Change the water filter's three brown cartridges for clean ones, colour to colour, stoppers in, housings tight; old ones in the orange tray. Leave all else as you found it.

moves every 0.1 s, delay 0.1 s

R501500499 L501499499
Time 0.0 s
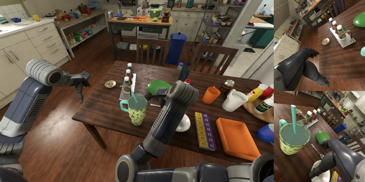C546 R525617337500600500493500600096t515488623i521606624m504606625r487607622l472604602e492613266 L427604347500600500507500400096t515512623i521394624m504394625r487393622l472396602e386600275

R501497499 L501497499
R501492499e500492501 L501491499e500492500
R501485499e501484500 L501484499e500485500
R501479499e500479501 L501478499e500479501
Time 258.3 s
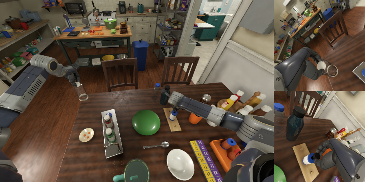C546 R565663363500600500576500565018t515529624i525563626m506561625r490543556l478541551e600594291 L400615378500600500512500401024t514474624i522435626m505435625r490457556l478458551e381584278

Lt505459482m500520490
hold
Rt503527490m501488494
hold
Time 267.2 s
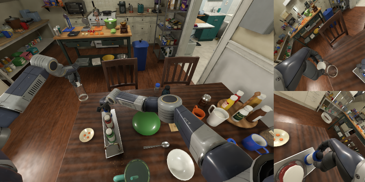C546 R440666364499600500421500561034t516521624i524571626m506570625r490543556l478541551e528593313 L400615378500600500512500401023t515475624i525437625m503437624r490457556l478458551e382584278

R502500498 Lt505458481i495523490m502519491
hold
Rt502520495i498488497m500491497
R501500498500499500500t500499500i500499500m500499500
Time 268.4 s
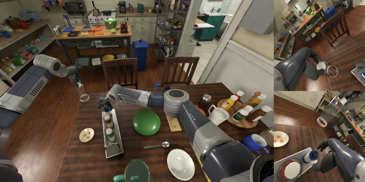C546 R447654362500600500423500563057t516511625i524583626m506583626r490542560l479539555e543585318 L406615375500600500523500403023t514475624i521436625m502436625r490457556l478458551e383585280

R550473488500506500500t500501500r500499505l500500502 L555503482499477500500
R550473488500507500500r500500502e549487498 L555507482500476500500e525501528
R550474487499507500500r500500502l501500502e548486494 L550512483500474500500e530502530
R550476487499506500500r500500501e547488490 L542518485500470500500e537507531
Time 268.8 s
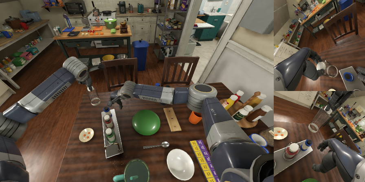C546 R467642358499600501429499571056t516511625i524583626m506582626r490540565l478539557e565580318 L429617368500600500554500416023t514474624i521436625m502436625r490457556l478458551e393586291

R551479488500506499500l500500502e546490486 L529526489500464500500e541512528
R553480488500507499500e545490482 L512532494500456500500t503458481m503520490e542515522
R552480488499507500500l500500501e544489478 L501536497500451500500e543516518
R551481488499506500500e542489475 L498538498500450500500e544515515
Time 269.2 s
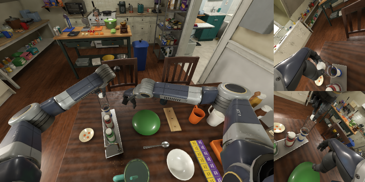C546 R490633353499600501437499578056t516511625i524583626m506582626r490540566l478539559e586575310 L439630365500600500592500462024t513475624i521437625m505436625r490457556l478458551e410592301

R545483489499505499500e536490475 L498536497500453500500i499522490m499520490e541509513
R535487491500505499500e526492479 L498533497500456500500e537503511
R521491494500503500500 L498527497500465500500e531500509
R508496497 L499519498501479500500t511458482i497520492m501522489
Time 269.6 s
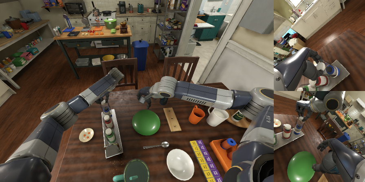C546 R508627349500600501444499583056t516511625i524583626m506582626r490540566l478539559e598571300 L438646364500600499595500530022t507474623i524439624m504435625r490457556l478458551e426595306

L500513499501490500500
L500511498t512458481
L500508498t514458481m495521490
Lt515460482i494517492
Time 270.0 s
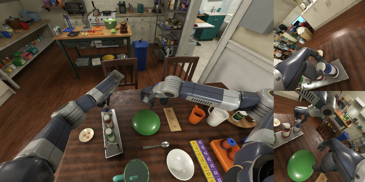C546 R509626348500600500444499583056t516511625i524583626m506582626r490540566l478539559e599571300 L438651364500600500590500543021t506474623i526441624m511434625r490457556l478458551e429595306

Lt516460483
Lt514458481
Li495520491
hold
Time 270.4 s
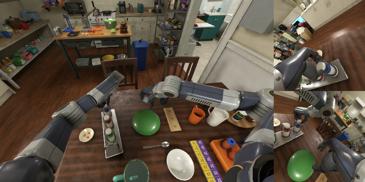C546 R509626348500600500444500583056t516511625i524583626m506582626r490540566l478539559e599571300 L438652364499600500590501543023t510475624i524439625m505435625r490457556l478458551e430596306

Lt513457480m501521490
hold
R499499498
hold
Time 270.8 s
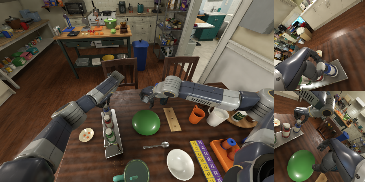C546 R509626348500600500444500583056t516511625i524583626m506582626r490540566l478539559e599571300 L438652364499600500591501542024t510475624i522438625m507435625r490457556l478458551e429596306

Lt514457480
R500499499
L501501497499503499500
L502501497499522499500
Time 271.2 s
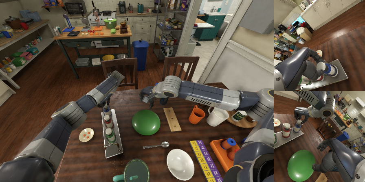C546 R509626348500600500444500583056t516511625i524583626m506582626r490540566l478539559e599571300 L438652364499600500591501540024t511475624i522437625m508435625r490457556l478458551e429596306

L503501497500542499500t514456479e467511486
L503501498500552499500
L502502499500557500500t505458480i498524490m498520490e454505478
L502502500500559500500t500459481
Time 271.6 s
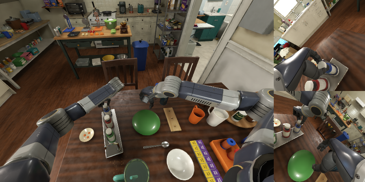C546 R509626349500600500444499583056t516511625i524583626m506582626r490540566l478539559e599571301 L439652364499600500595501470023t525474624i521435625m506437624r490457556l478458551e412600299

L503502500500559499500e450496470
L503502499499559499500t496459481i499525490m500518491
L503502498499559499500e458490467
L503502497500555499500t495459481
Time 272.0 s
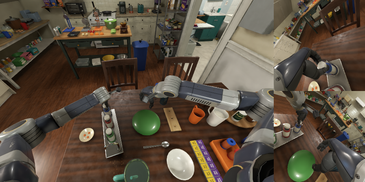C546 R509626349500600500444500583056t516511625i524583626m506582626r490540566l478539559e599571301 L439652365499600499538500407023t523474624i522435625m505437624r490457556l478458551e392597285

L503502497500550499500e472477481
L503502497500545500500
L502502497500539500500t498459481i497524491e488478496
L501502497500534499500
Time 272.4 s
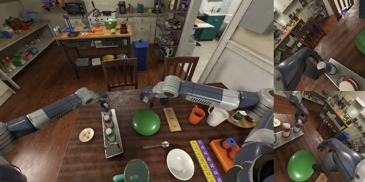C546 R509626349500600500444500583056t516511625i524583626m506582626r490540566l478539559e599571301 L439652364499600500471500404023t518474624i523436625m505436625r490457556l478458551e383587279

L500502497500532500500
L500502498500533500500
L500502498500534500500t499459480
L500502498500535500500
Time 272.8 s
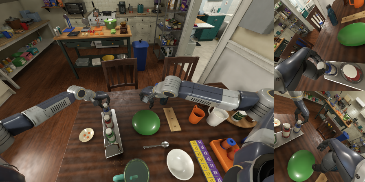C546 R509626349500600500444500583056t516511625i524583626m506582626r490540566l478539559e599571301 L439652364500600500430500429023t518474624i522436625m504436625r490457556l478458551e383588280

L500502499500537500500
L499502499500543501500
L499502499500550501500t499458481i499523491
L499502499500549500500
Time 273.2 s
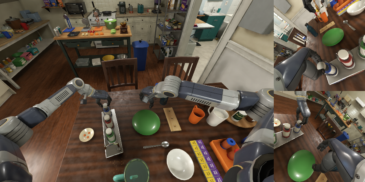C546 R509626349500600500444499583056t516511625i524583626m506582626r490540566l478539559e599571301 L439652364500600500401500485023t516475624i522436625m505436625r490457556l478458551e394591291

L499502500500545500500
L500502500500539500500i496520492m500520490
L500501500501523500500
hold
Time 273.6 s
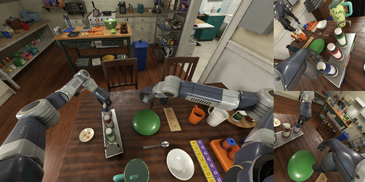C546 R509626349500600500444500583056t516511625i524583626m506582626r490540566l478539559e598571301 L439653364501600500407501537023t513474624i524437625m505435625r490457556l478458551e410587304

L501501500501502501500
hold
Lt502469489i498515495m500515494
L501500501t500491498i499504499m500505499
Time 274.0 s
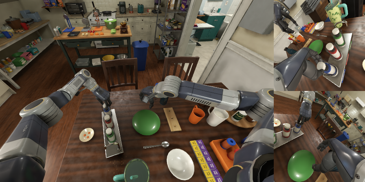C546 R509626349500600500444500583056t516511625i524583626m506582626r490540566l478539559e599571301 L439653364500600500407500538023t513475624i524437625m505435625r490457556l478458551e410587304

L501499501501499500500t500501500i500499500m500499500
Lt500502500i499498500m500498500
L500500500501495500500t499502500i500497500m500497500
L500500500500479500500t499504500i499496500m500496500e475504485
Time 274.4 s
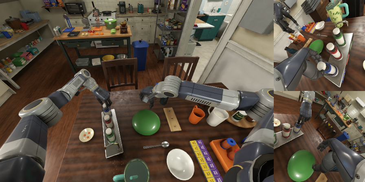C546 R509626349500600500444500583056t516511625i524583626m506582626r490540566l478539559e599571300 L439653364500600500406500534029t513478624i524434626m505433625r490457556l478458551e409587302

L500499499500464500500t501509500i499489500m500490500r500501502l500501501
L500499497501457500500t502506500i499488500m500493500r500502506l500501504
L499499497501454500500t502503500i500493500m501495500r500502504l500502504e462509462
L500498498500453500500t501499500i500499500r500502506l501502506
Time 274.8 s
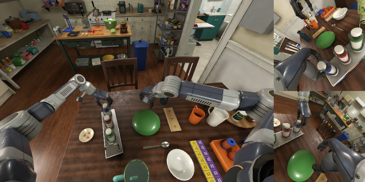C546 R509626348500600500444500583056t516511625i524583626m506582626r490540566l478539559e599571300 L439653364499600500404499473046t514484624i523422626m506424625r490459560l478459554e391591287

L501498498500457499500r500501505
L502499499501463499500l501501504e484493483
L501500499501466500500e490492491
L500499499500467500500r500500501
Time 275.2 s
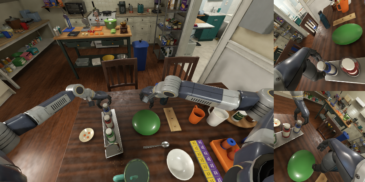C546 R509626348500600500444500583056t516511625i524583626m506582626r490540566l478539559e599571300 L439653364499600500435500424045t515483624i523423626m506424625r490460565l479461559e383589278

L501499499500467499500r500500501
L501499499500468500500
L501500499500467500500
L500500500500462500500
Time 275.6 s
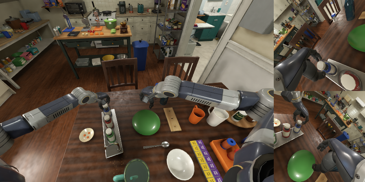C546 R509626348500600500444500583056t516511625i524583626m506582626r490540566l478539559e599571300 L440653363500600500479500402045t515483624i523423626m506424625r490460566l479461559e383589279

L499499500500457500500
L500499500500452500500e526517522
L500499500500447501500
L500499500500443501500e543511534
